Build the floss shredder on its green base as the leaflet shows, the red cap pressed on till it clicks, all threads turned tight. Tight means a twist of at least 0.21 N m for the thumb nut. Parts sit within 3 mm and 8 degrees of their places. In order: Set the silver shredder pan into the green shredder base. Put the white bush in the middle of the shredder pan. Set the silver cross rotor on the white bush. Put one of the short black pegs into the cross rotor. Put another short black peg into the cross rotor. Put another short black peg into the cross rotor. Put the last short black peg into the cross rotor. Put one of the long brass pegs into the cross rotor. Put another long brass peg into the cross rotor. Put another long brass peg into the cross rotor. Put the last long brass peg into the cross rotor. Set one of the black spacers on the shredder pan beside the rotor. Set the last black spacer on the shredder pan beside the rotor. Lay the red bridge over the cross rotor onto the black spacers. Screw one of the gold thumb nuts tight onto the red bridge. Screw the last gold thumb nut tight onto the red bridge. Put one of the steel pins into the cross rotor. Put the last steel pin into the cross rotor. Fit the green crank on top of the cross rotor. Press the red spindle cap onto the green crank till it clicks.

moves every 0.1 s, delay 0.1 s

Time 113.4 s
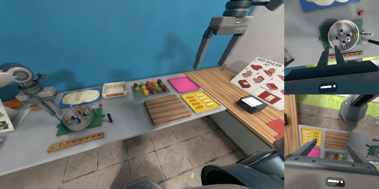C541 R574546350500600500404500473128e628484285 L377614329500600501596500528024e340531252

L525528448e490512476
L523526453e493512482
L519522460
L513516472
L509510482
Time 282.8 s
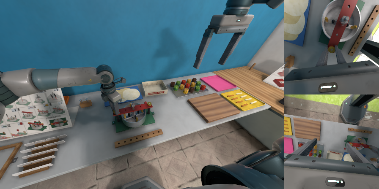C541 R574545350500600500404500473128e628484285 L457619343500600500564500423029e381544306

L500500499500563500500
L500500499500562500500
L500500499500562500500
L500500499500563500500
L500500499500563500500
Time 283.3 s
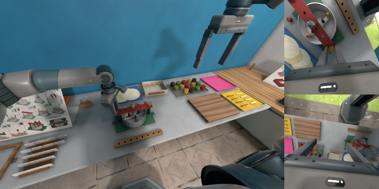C541 R574545350500600500404500473128e628484284 L457619343500600500472500404029e381546306

L500500499500563500500e500499500
L500500499500563500500
L500500499500563500500
L500500499500563500500
L500500499500562500500
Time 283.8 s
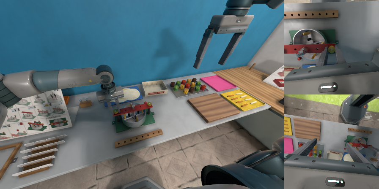C541 R574545350500600500404500473128e628484284 L457619343500600500404500470029e381546306

L500500499500562500500
L500500499500563500500e500498500
L499500499500559500500
L499499499500541500500
L499499499501521500500
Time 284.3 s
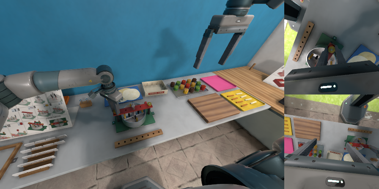C541 R574545350500600500404500473128e628484284 L457620343500600500426500568029e381547306

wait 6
L499498500
hold
hold
L499498500500499500511
hold
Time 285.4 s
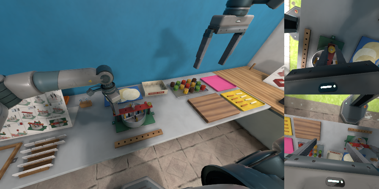C541 R574545350500600500404500473128e628484284 L457619343500600500434500575029e381547306

hold
L500501498
hold
hold
L499501498501489500500
L499501499501468500500
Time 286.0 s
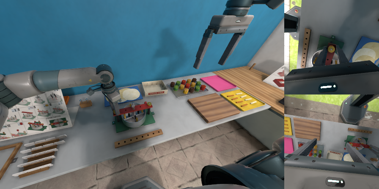C541 R574545350500600500404500473128e628484284 L457619343500600500433500574040e381547306

L499500499500449500500
L500500499500440500500
L500500499500438500500
L499501498500438499500
L499501498500437499500e499496499
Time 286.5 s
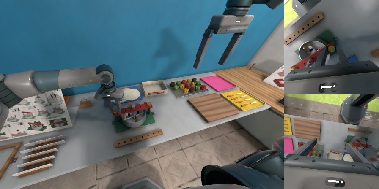C541 R574545350500600500404500473128e628484284 L457619343499600500400499503040e381547306

L499501498500437499500
L499500499500437500500
L500500499500438500500
L500500499500438500500
L500500499501437500500
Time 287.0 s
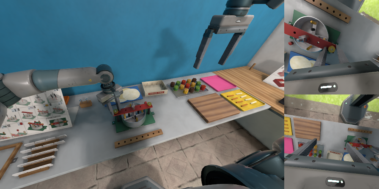C541 R574545350500600500404500473128e628484284 L457619343500600500450500413040e381546306

L499500499501437500500e501494500
L499501499501437499500
L499501499500438499500
L499501499500438499500
L499500499500437500500
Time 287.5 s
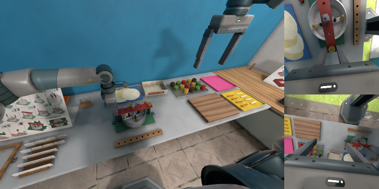C541 R574545350500600500404500473128e628484284 L457619343500600500535500406040e381544306

L500500499500437500500e502495501
L500500498500437500500
L500500498500438500500
L499501498500438500500
L499501499501438500500e501494500
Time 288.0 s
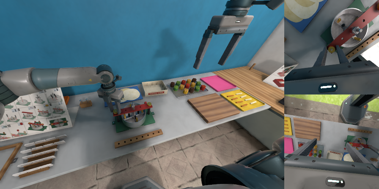C541 R574546350500600500404500473128e628484284 L457619343500600500597500477040e381543306

L499501499501437500500
L500500499500437500500
L500500499500437499500
L499500499500437499500e500494499
L499501499501438500500
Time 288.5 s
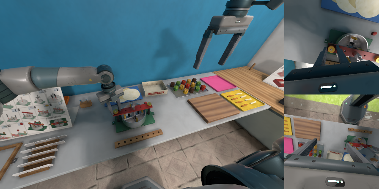C541 R574546350500600500404500473128e628484284 L457619343500600500573500569040e382542306

L499500499500438500500
L500501498500449500500
L499500499500470500500
L499501499500488500500
L499500499
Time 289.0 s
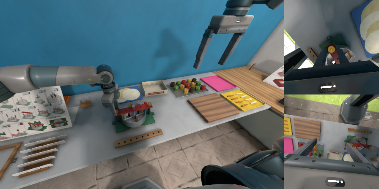C541 R574546350500600500404500473128e628484284 L457619343500600500507500600040e382539306

hold
hold
L499500499500500500460
hold
hold
hold
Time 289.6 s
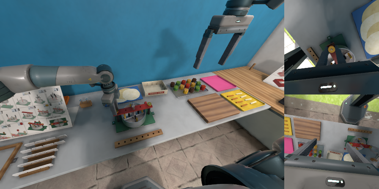C541 R574546350500600500404500473128e628484285 L457619343500600500506500600029e382539306

L500501500501512500500
L500501500501532500500
L500501500501551500500
L500501500501559500500
L500501500500562500500e499503500
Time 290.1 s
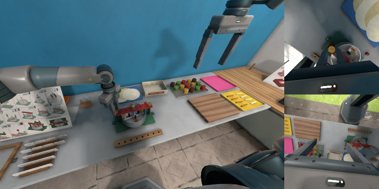C541 R574546350500600500404500473128e628484284 L457619343500600500554500584029e382541306

L500501500500562500500
L500501500500563500500
L499500500500563500500
L499500500500563500500
L499500500500562500500e500501500
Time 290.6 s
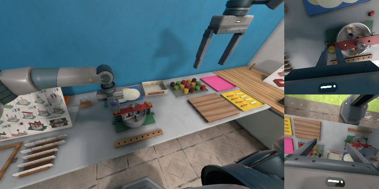C541 R574546350500600500404500473128e628484285 L457619343500600500599500513029e382542306

L499500500500562500500
L500500500500562500500
L500500500500563500500
L500500500500563500500
L499500500500562500500e500500500
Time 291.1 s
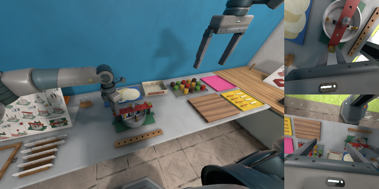C541 R574545350500600500404500473128e628484285 L457619343500600500567500426029e381544306

L499500500500562500500
L499500500500562500500
L499500500500563500500
L499500500500563500500
L499500500500563500500
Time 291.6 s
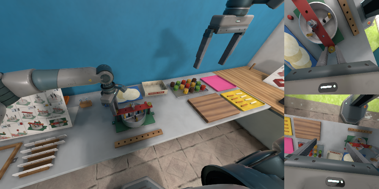C541 R574545350500600500404500473128e628484284 L457619343500600500468500405029e381545306

L500500500500563500500e500500500
L500500500500563500500
L500500499501551500500
L500500499501531500500
hold
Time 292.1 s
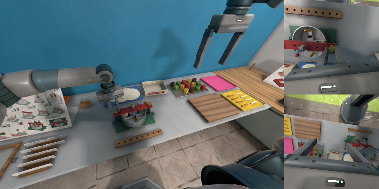C541 R574545350500600500404500473128e628484284 L457618343500600500409500458028e381546306

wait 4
L500501499
L501501498
hold
hold
L501501498500517500500
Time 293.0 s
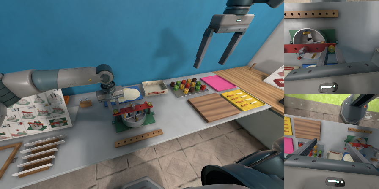C541 R574545350500600500404500473128e628484284 L457618343500600501408500461028e381546306

L501501498500533500500
L500501499500545500500
L500501500500547500500
L500501500500547500500
L500501499500543500500e502498501
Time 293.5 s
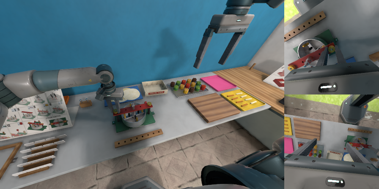C541 R574545350500600500404500473128e628484284 L457618343500600501402500519028e381547306

L500501498500530500500
L500501498
hold
hold
hold
L500501499500502500512
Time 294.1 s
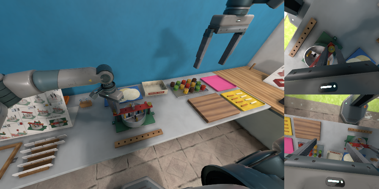C541 R574545350500600500404500473128e628484284 L457619343500600501410499543028e381546306

hold
hold
hold
L499497498
L499489498
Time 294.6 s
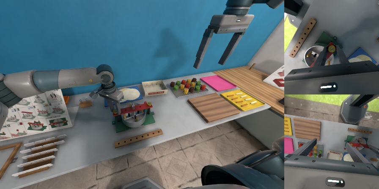C541 R574545350500600500404500473128e628484284 L457619343500600500410499544040e381546306

L498480499500498500500
L497474500500495500500
L495476501499490500492
L492482502499485500500
L489489503499480500500
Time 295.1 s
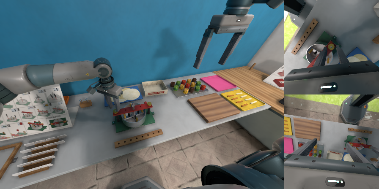C541 R574545350500600500404500473128e628484284 L457610344500600500408500539038e381542305

L487493504499478500500
L487495504499477500500
L488496504499477500500
L488496504499477500500
L488496504499477500500
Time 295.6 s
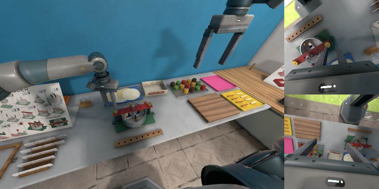C541 R574545350500600500404500473128e628484284 L452606346500600498400500507032e379539304

L487495504499477500500
L488495504499477500500
L488495504499477499500e496493496
L488496504499477499500
L488495504499477499500
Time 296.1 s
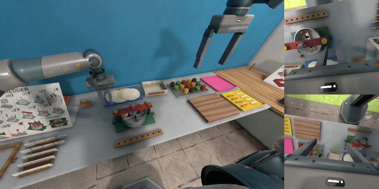C541 R574545350500600500404500473128e628484284 L446604348502600496406500467032e375537301

L488496504499478499500
L489495505499478499500
L488495505499477499500
L488495505499477499500
L488495504499477499500
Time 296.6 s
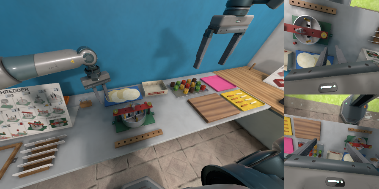C541 R574545350500600500404500473128e628484284 L441602351504600495421500439032e373536299

L489496504499477499500
L489496504499477499500
L488496505500477499500
L488495505500478499500
L488495505500478499500e495493494
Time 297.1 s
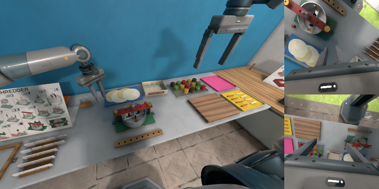C541 R574545350500600500404500473128e628484284 L436600353507600496448500414032e370536297

L489495505500477499500
L489495505500477499500
L489495505500477498500
L488495505500477498500
L488496505500477498500
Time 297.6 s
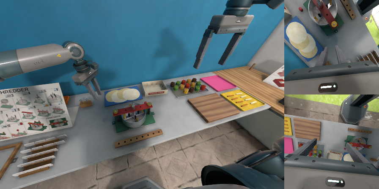C541 R574545350500600500404500473128e628484284 L431597356510599498482500402032e368533294

L488496505500477499500
L488496505500478499500
L488495505500478499500
L488495505501477499500
L488495506501477499500
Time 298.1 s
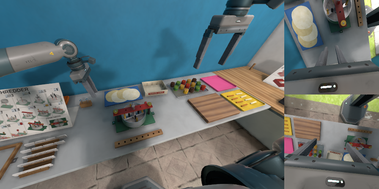C541 R574545350500600500404500473128e628484284 L426595359512599502517500402032e365532291

L488496505501477499500e496493494
L488496505501477498500
L488495505501477498500
L488495506501477499500
L488495506501477499500
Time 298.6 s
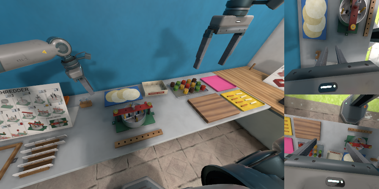C541 R574546350500600500404500473128e628484284 L420593363513599509555500416032e362530287

L488496505501478499500
L488496505501478499500
L490496504501482499500
L494497502501489500500
hold
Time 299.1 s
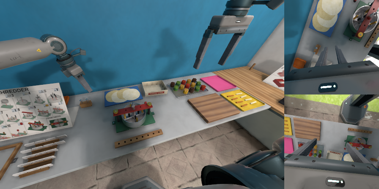C541 R574546350500600500404500473128e628484284 L415591365511598514579500438032e361528285

L500501499500499500500
L500501499
hold
L497499500500496500500
L493498502501488500500
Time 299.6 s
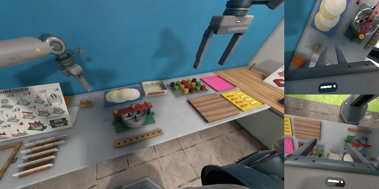C541 R574546350500600500404500473128e628484284 L415591366510598514580500440032e361528285

L490496504501481499500
L488496505501478499500e500493497
L487495505501477499500e501492498
L487495505502477500500e502491499
L487495505502477500500
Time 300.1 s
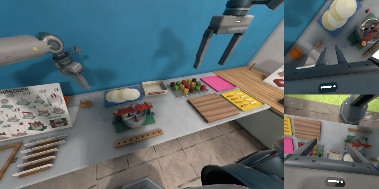C541 R574546350500600500404500473128e628484284 L410589368507598518594500467032e361525284

L487495505502477500500
L486495505501477500500
L486495505501477500500
L487495505502478500500
L487495505502478500500
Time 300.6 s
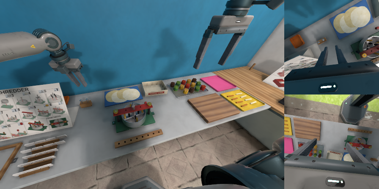C541 R574546350500600500404500473128e628484284 L405587371500598521600500499032e361523283

L487495505502477501500
L487496504501477501500
L487496504501477501500
L486495504501477500500
L486495504502477500500e508491505
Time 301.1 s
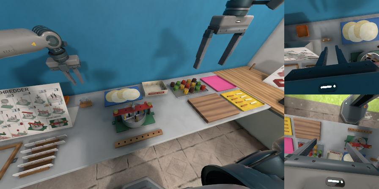C541 R574546350500600500404500473128e628484284 L399584373492597521594500534032e363521284

L486495504502477501500
L487495504501477501500
L487495503501477501500
L487495503501477501500
L487495503501478501500
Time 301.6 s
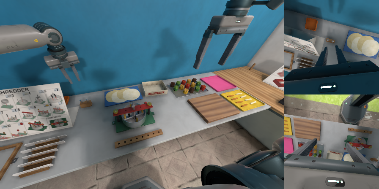C541 R574546350500600500404500473128e628484284 L393582376484597519575500566032e366517286

L486495503501478501500
L486496503501477502500
L487496503501477502500
L487495503501477502500
L487495503501477501500
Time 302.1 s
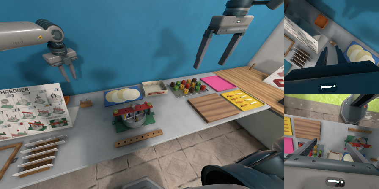C541 R574546350500600500404500473128e628484284 L387580378477596513547500588032e371516290

L487496503501477501500
L487499502500477501500
L488502502500478502500
L490510502500481502500
L492522502500486501500
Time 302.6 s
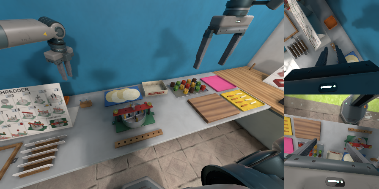C541 R574546350500600500404500473128e628484284 L381578380472596504513500599032e377516295

L494537500500491501500
L497552499
L499562499e496527506
L499566499
L500563499
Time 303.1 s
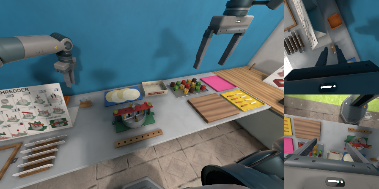C541 R574546350500600500404500473128e628484284 L379598381470595500499500600032e377527299

L500556498
L500543498
L500529498
L500516499
hold
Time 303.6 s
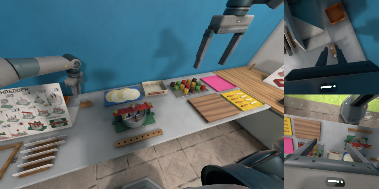C541 R574545350500600500404500473128e628484284 L379618380470595500499500600032e376535301

hold
hold
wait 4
L500506499
L500512498500499500500
L500520498
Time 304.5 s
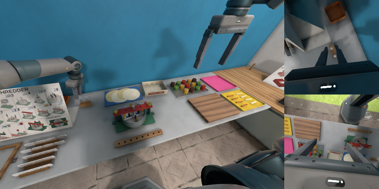C541 R574545350500600500404500473128e628484284 L379621381470595500499500600032e376537301

L500524498
L500523499
L500518499
L500513499
L500508499501500499500
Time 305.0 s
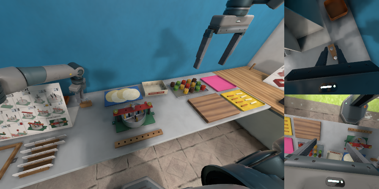C541 R574545350500600500404500473128e628484284 L379630380470595499498500600032e376542302

hold
hold
L500501498500500500500
L500501498500500500468
hold
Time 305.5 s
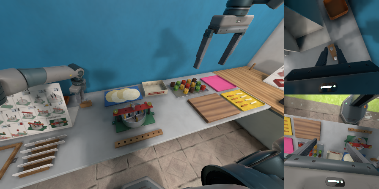C541 R574545350500600500404500473128e628484284 L379631380471596500498500600020e376543302

hold
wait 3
L500493499
L500483499
L500467499
L500455498
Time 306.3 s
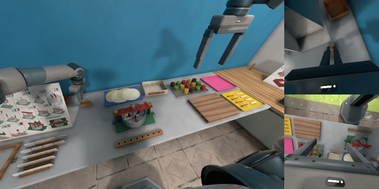C541 R574545350500600500404500473128e628484284 L379628380471596500498500600013e375540301

L503452498500501500500
L508456496500502500500e504472497
L520468492500506500500e503475496
L533478487500511501500e502479496
L547487482499515500500
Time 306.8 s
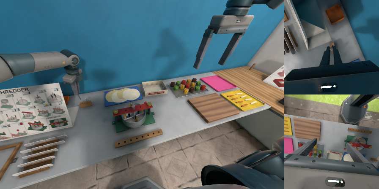C541 R574545350500600500404500473128e628484284 L382610379471596501501499600013e375530299

L556490479499518500500
L561491478500520500500
L563491478500520500500
L563491478500520499500
L563491477499520499500
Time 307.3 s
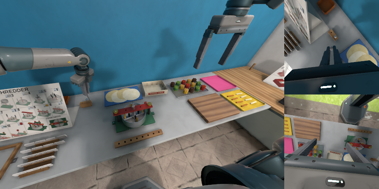C541 R574545350500600500404500473128e628484284 L406605371471595510529499596013e376523297

L563491477499520499500e518487508
L563491477499520499500e521486509
L563491477500520499500e524486510
L563491477500520500500
L563492477500520500500
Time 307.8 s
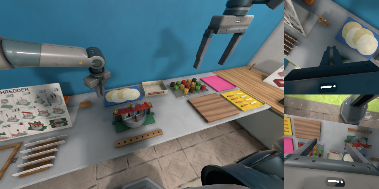C541 R574546350500600500404500473128e628484284 L435600361476595517557500582013e384516301

L563492477500520500500
L561493478499520499500
L557495479499519499500
L547497482500515499500
L535499486500511500500
